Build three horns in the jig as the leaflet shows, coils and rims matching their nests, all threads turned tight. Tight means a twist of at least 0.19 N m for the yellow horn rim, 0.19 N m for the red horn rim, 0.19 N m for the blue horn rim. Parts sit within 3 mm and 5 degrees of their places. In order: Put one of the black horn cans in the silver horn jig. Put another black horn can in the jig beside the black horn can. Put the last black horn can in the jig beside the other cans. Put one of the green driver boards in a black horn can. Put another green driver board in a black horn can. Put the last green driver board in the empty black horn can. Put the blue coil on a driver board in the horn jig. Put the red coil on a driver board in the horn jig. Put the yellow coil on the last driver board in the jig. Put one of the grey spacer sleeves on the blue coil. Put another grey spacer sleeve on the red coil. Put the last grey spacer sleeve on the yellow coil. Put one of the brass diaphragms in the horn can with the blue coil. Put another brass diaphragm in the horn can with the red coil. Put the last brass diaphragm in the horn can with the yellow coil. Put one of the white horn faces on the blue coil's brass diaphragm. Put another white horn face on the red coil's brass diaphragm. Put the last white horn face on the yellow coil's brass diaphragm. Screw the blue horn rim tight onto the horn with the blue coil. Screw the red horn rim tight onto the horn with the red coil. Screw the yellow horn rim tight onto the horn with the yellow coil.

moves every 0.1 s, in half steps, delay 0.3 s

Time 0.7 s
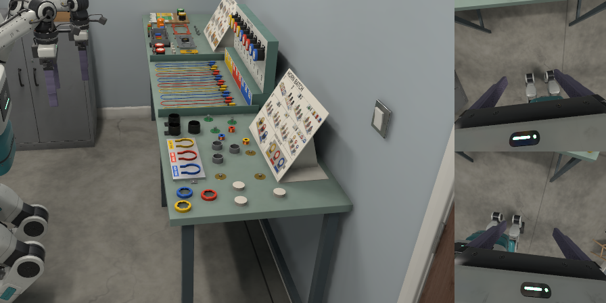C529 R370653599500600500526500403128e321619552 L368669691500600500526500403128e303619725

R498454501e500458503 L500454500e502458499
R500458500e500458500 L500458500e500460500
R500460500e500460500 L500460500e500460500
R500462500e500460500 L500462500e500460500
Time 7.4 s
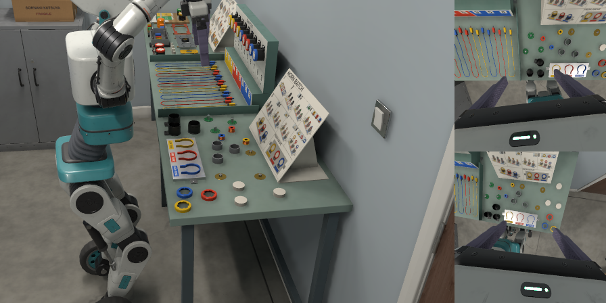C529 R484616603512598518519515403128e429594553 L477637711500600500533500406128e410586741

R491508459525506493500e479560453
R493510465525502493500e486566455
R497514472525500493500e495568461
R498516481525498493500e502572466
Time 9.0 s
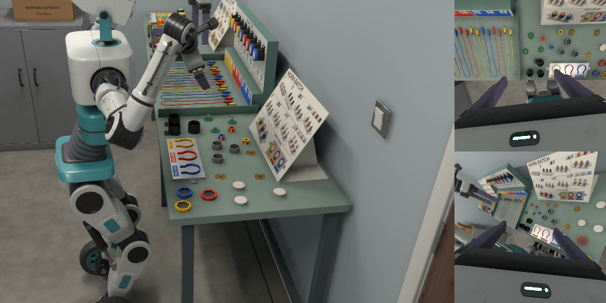C529 R483625599514565575536567435128e440646531 L477637711500600500533500406128e410586741

R492540556477488513500e550484532
R489536551474490509500e545476533
R487534545472492506500e545474536
R486532538470494503500e539468535
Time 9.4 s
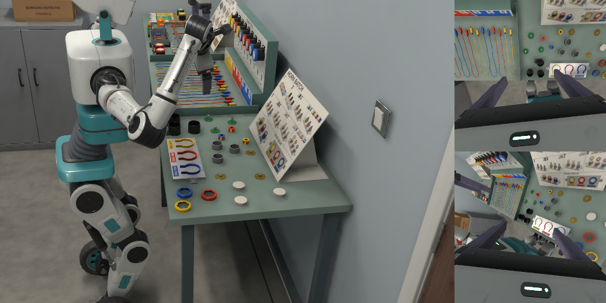C529 R483635612497574567533564431128e453646537 L477637711500600500533500406128e410586742

R487530532470496500500e529462531
R488526527472498499500e523460530
R490522520470500497500e520460530
R492520513472500496500e513456528
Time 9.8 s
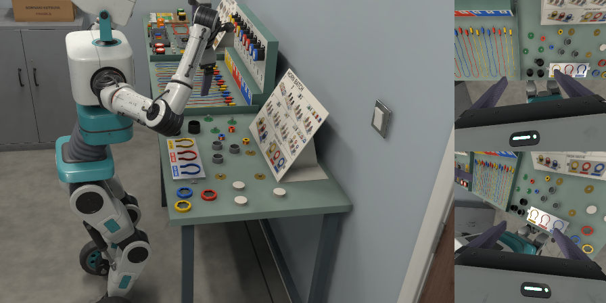C529 R480642622489586549535550421128e463640545 L477637711500600500533500406128e410586741

R493518508474502495500e508460524
R495516504475504494500e507464522
R496514501477504493500e503464520
R497510500480504493500e501468517
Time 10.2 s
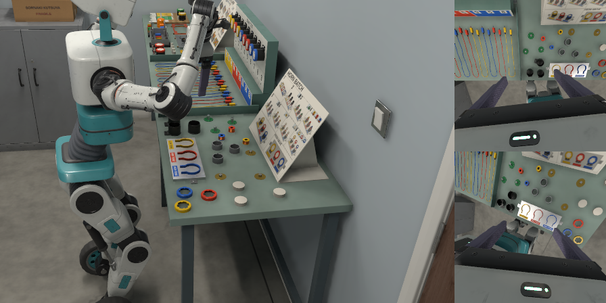C529 R478648627490595528536530412128e468631552 L477637711500600500533500406128e410586741

R499508498484504495500e499472516
R500508497486502495500e498476514
R501506494488502494500e497480510
R499502496489502496500
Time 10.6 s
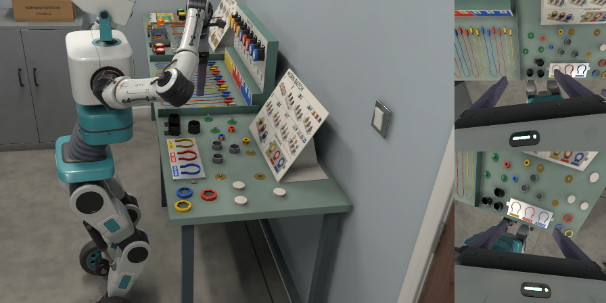C529 R477651627496599511535512407128e469623557 L477637711500600500533500406128e410586741

R500502497493502498500
hold
R500500500
hold
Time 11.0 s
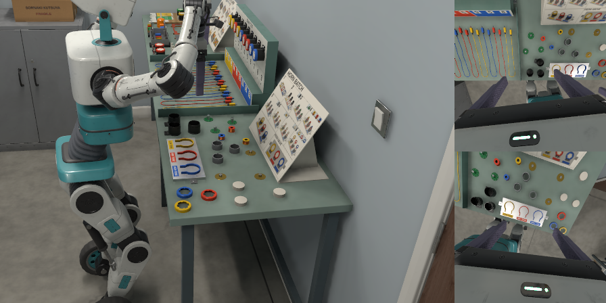C529 R477652626500600501533501406128e468619559 L477637711500600500533500406128e410586741

hold
R500502503 L500500503
R496508511e493488500 L496506511500498500500
R493516523500502500460e492480506 L493512523500494500500
R485530544500504500460e504480522 L485520544500488500500
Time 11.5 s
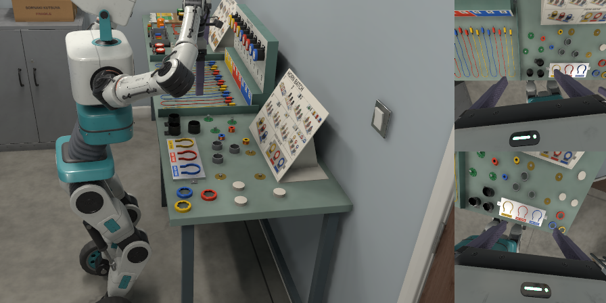C529 R477652626500600500533500405128e469618560 L477637711500600500533500406128e410586741

R480544563500504500460e518484537 L479530561500482500500e475514559
R476552578500504500460e526486551 L474538578500478500500e470524573
R474556585500504500474e529486561 L471542585498478501500e468532580
R471558585500504500500e529488568 L470542586500476500500e464532572
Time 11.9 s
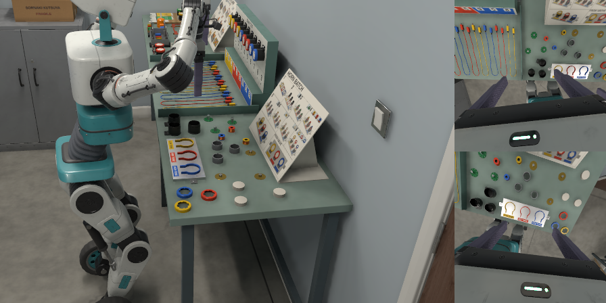C529 R475656631500600500531500405113e468615562 L475640716500600500537500407128e407586746

R473558583503504500500e527490572 L470544586500476500500e464536568
R473558583503504500500 L471542585500476500500e464542565
R473558583 L471542585501478502500e464540555
R473558586503504500500 L473540581501478502500e465536547
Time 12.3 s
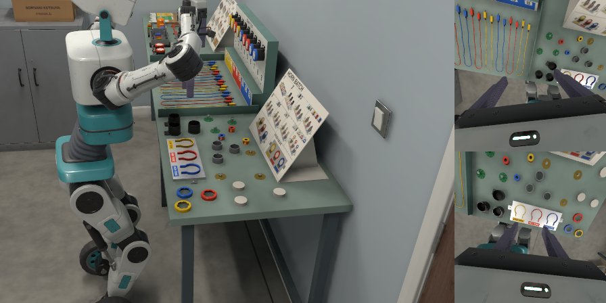C529 R470668649500600499528499404066e474612576 L469649734500600500553500415128e400592762

R474558585503506500500 L474536572501480502500e469542546
R474558585 L479530561500484500500
R474558585500504500500 L485524549500488500500
R473558583502504499500 L488516537501490502500
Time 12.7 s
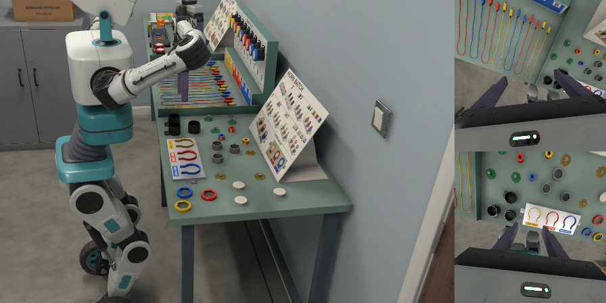C529 R464681667500600499526499403066e479611594 L463658752500600500567500425128e392601775

R473556583503504500500 L489514526501492502500
R476554581503504500500e488522587 L494508515
R478552574502504499500 L497504510500498500500
R482546562502504499500
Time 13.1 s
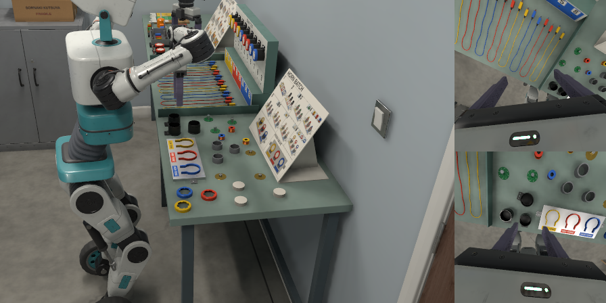C529 R458694686500600499523499403066e480614616 L459663764500600499574500433128e387608781

R486540548
R491534532 L500500500
R495526519
R497518510
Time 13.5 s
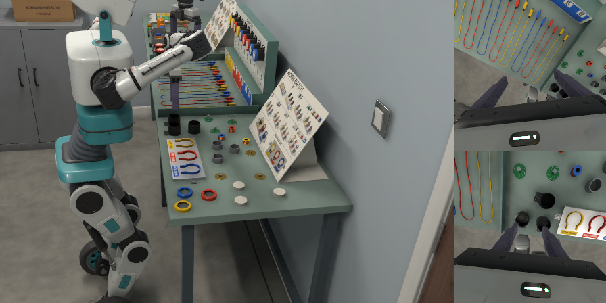C529 R452705702500600499520499402066e478619634 L458665766500600499575500434128e386609782

R498512504
hold
R500500500500502500500
hold
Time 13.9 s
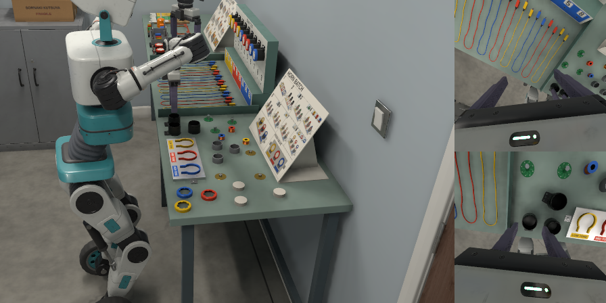C529 R451711707500600500519500402066e476623639 L458665766500600500575500434128e386609782

hold
hold
R501514502
R502528503
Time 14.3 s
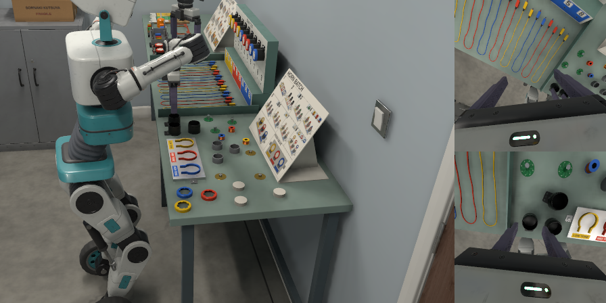C529 R451712707500600500518500402066e476623639 L458665766500600500575500434128e386609782

R502542503
R502548503e500518513
R501544502
R500532500
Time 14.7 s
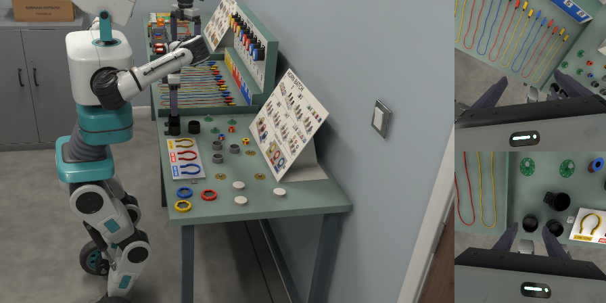C529 R451716707500600500518500402066e477625640 L458665766500600500575500434128e386609782

R500520500
R500512500
hold
hold
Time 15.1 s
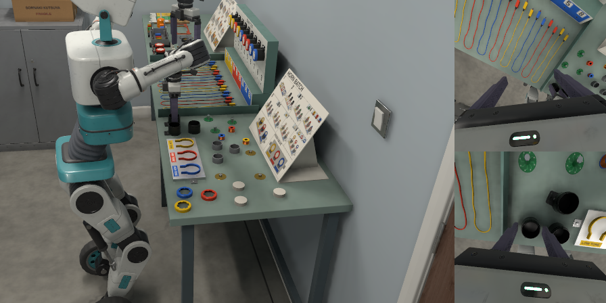C529 R451724707500600500518500402066e477629642 L458665766500600500575500434128e386609782

R500500500500500500460
R500500500500500500460
R500500500500500500460
hold
R500500500500500500460
R500500500500500500490
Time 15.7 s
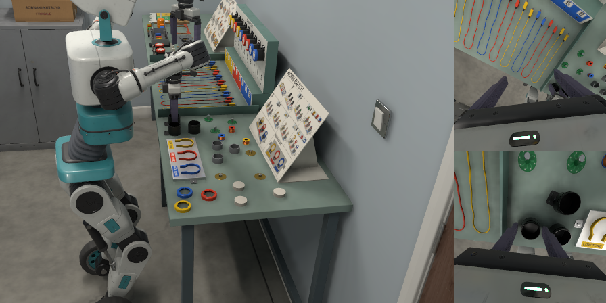C529 R451725707500600500518500402066e477630643 L458665766500600500575500434128e386609782

R500498500500500500490
R500484500500500500490
R502468499
R505448486
R508438471
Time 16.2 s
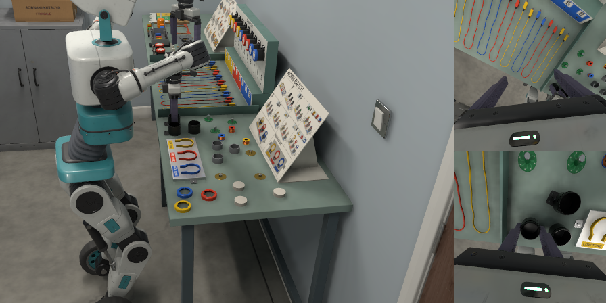C529 R451725707500600500518500402050e477630643 L458665766500600500575500434128e386609782

R516458438e517464437
R524484406500502500500e526472412
R527498394e528482398
R528500391498502501500e521488399
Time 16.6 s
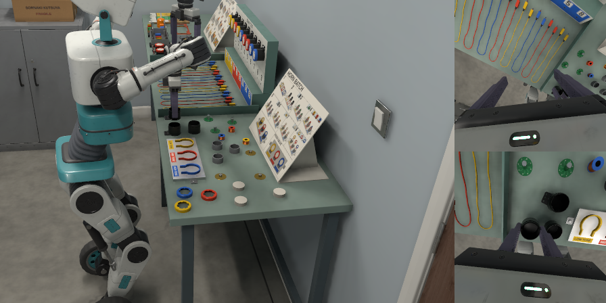C529 R452715704500600500518500402050e478624638 L458665766500600499575500434128e386609782

R528500391e515492394
R529500393497502500500e508496391 L500500500
R529502393497504500500e501502386
R531502391e490504384
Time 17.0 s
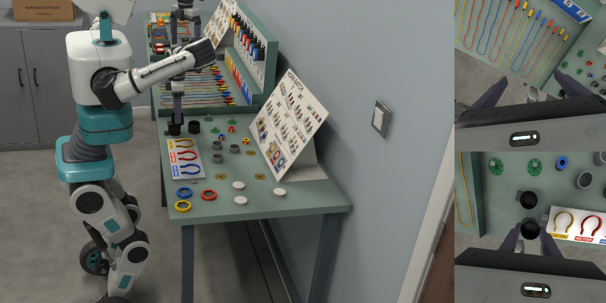C529 R458713683500600501517501402050e483620616 L458665766500600499575500434128e386609782

R531500391e481510379
R529500393497502500500e471514376
R529500393e460522377
R529500393497502500500e450534378
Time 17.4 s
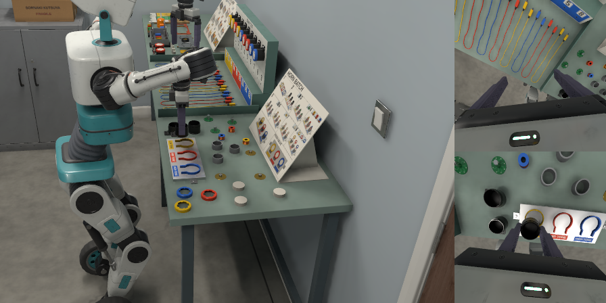C529 R464713659500600501515501401050e483620591 L458665766500600499575500434128e386609782

R530500394497502500500e439540383
R528500398497502500500e433544398
R523506415497502500500e439548420
R518512431e451552442
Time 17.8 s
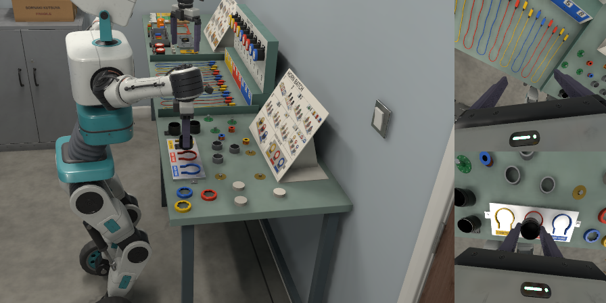C529 R470713636500600501514501401050e474626563 L458665766500600499575500434128e386609782

R515518454497502500500e469540466
R509524473
R505520486
R502512496
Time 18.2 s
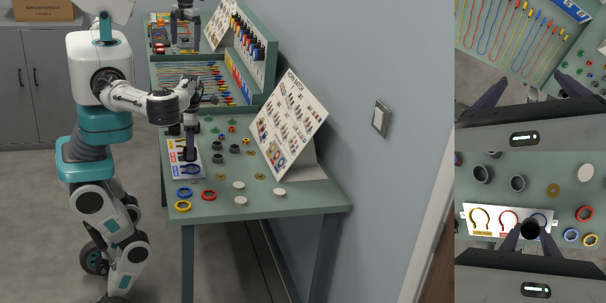C529 R475714617500600501513501401050e461637544 L458665766500600499575500434128e386609782

R500506500
hold
hold
hold
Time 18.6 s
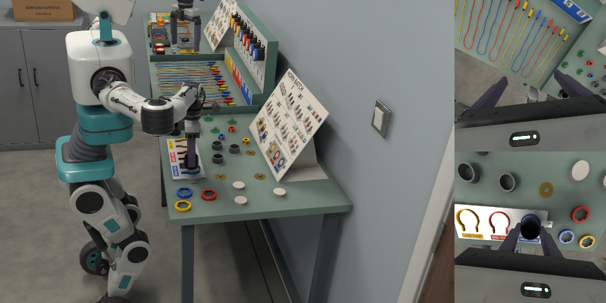C529 R476718614500600500512500401050e458640541 L458665766500600500575500434128e386609782

hold
R503502500
R504504499500498500500
R502506499500496500500
R500508500
R500510500
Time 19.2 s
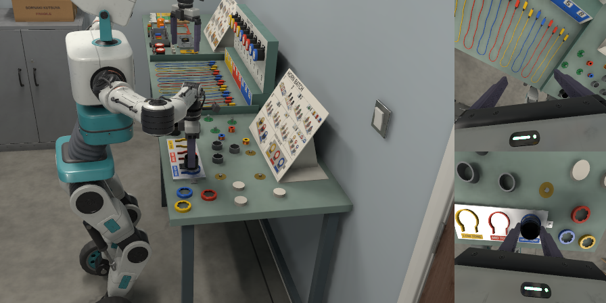C529 R476719614500600500512500401050e459640542 L458665766500600500575500434128e386609782

R502510499
R502508499
R500508500e500514497
R498506501500500500512
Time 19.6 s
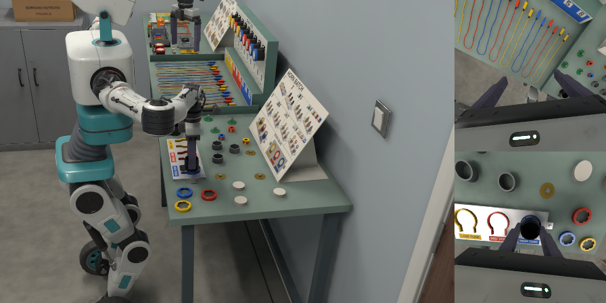C529 R476721614500600500514500401050e459641542 L458665766500600500575500434128e386609782

hold
R500500500
hold
hold
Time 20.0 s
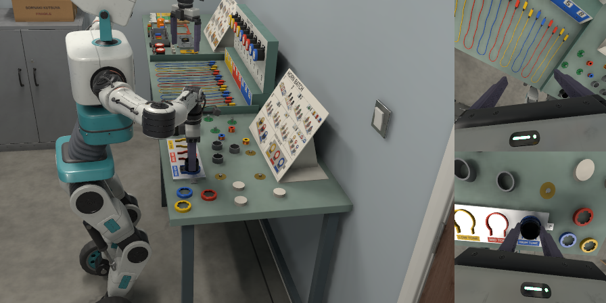C529 R477722614500600500514500401050e459643542 L458665766500600500575500434128e386609782

hold
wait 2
R500484500
R500468503
R494452522
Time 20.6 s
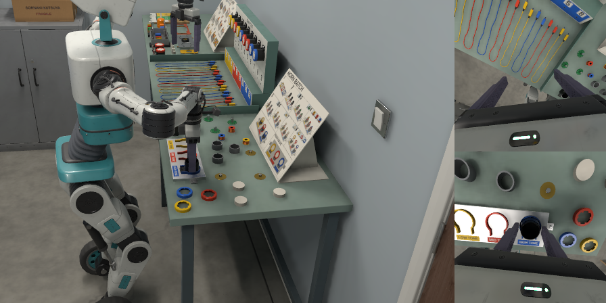C529 R476722614500600500514500401062e459643541 L458665766500600500575500434128e386609782

R487446545500500500504
R478464574500498500500e558448564
R470488596
R467498605
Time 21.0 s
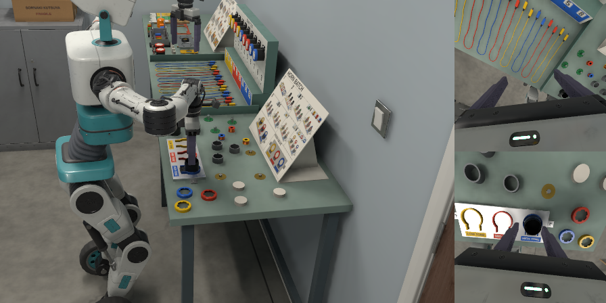C529 R476714617500600500514500401062e460641542 L458665766500600500575500434128e386609782

R465502609501498502500
R465502609501496502500e556466626
R465502609e543472626
R467502608503498500500e530482625
